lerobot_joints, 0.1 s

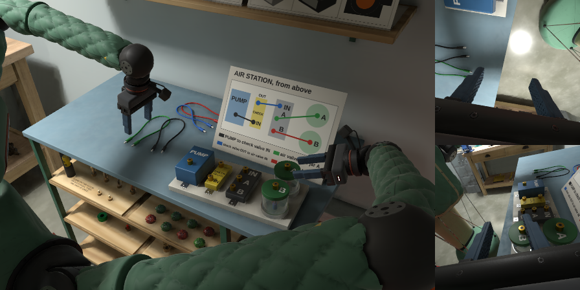R joints -44 128 25 98 8 78 -114, 699 -323 219, -34 88 -34, 93 36 0, 49. L joints 130 41 -108 128 -62 91 -4, 540 126 268, -2 19 -98, -99 -12 0, 74. Torso joints 531. Base. Camera -58 -732 941, 59 54 -60, 65 -76 -5
{"right_j1.pos": -43.9, "right_j2.pos": 127.5, "right_j3.pos": 25.3, "right_j4.pos": 98.2, "right_j5.pos": 8.4, "right_j6.pos": 78.2, "right_j7.pos": -114.2, "right_grip.pos": 45, "left_j1.pos": 129.6, "left_j2.pos": 40.7, "left_j3.pos": -108.4, "left_j4.pos": 127.7, "left_j5.pos": -62.5, "left_j6.pos": 90.8, "left_j7.pos": -3.7, "left_grip.pos": 67, "t1.pos": 530.8, "forward.pos": 0.0, "left.pos": 0.0, "turn_left.pos": 0.0}

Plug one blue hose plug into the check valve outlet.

{"right_j1.pos": -50.3, "right_j2.pos": 125.1, "right_j3.pos": 28.7, "right_j4.pos": 99.2, "right_j5.pos": 17.1, "right_j6.pos": 71.3, "right_j7.pos": -117.2, "right_grip.pos": 42, "left_j1.pos": 130.6, "left_j2.pos": 40.3, "left_j3.pos": -111.3, "left_j4.pos": 128.7, "left_j5.pos": -60.0, "left_j6.pos": 89.7, "left_j7.pos": 11.4, "left_grip.pos": 63, "t1.pos": 531.4, "forward.pos": 0.0, "left.pos": -0.1, "turn_left.pos": 0.0}
